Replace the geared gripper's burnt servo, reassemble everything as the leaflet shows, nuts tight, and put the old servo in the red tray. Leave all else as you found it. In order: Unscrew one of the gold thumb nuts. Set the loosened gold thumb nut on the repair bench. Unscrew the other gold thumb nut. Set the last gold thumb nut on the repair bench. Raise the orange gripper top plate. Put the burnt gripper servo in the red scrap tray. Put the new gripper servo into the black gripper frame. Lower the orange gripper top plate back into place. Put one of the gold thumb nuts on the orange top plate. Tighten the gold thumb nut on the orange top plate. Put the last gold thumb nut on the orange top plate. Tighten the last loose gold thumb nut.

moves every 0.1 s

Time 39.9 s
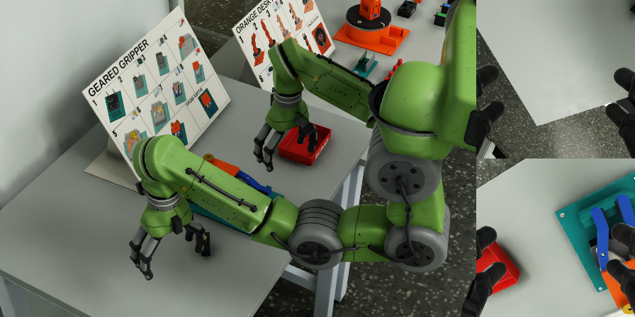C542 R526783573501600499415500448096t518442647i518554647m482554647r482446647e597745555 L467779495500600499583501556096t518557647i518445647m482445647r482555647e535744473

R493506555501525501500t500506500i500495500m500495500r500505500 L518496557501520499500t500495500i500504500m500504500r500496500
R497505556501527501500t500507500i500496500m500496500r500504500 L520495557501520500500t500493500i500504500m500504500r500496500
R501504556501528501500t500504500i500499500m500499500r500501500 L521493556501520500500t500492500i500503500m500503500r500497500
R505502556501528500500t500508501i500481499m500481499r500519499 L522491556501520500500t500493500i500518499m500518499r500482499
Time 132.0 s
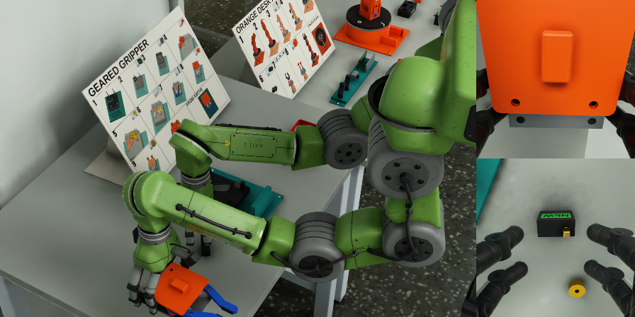C542 R477802529501600500505500400054t518465647i518535647m482534646r482465646e553748542 L462790482500600500450500413089t518554647i518448647m482449647r482554647e536749470

R497522500
R500518500
R502513500
R502507500
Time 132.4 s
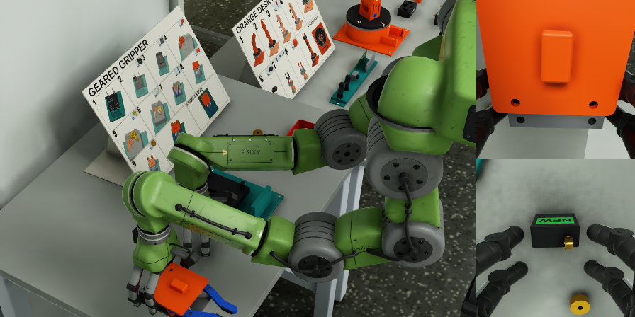C542 R477810529501600500505500400054t518465647i518535647m482534646r482465646e553748542 L462790482500600500450500413089t518554647i518448647m482449647r482554647e536749470

hold
hold
Rt500503500i500497500m500497500r500502500
Rt500509500i500491500m500492500r500508500
Rt500511500i500488500m500489500r500512500
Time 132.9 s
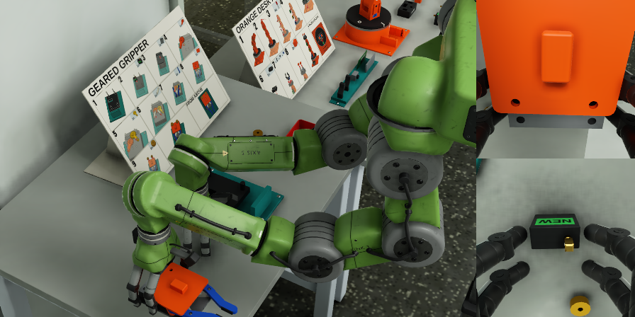C542 R477810529500600500505500400044t518470647i518531647m482530646r482469646e553748542 L462790482500600500450500413089t518554647i518448647m482449647r482554647e536749470

Rt500511497i500484496m500484497r500516497
Rt500502499i500498499m500499500r500501500
Rm500499501r500502501
Rt500517495i500479493m500483494r500517494
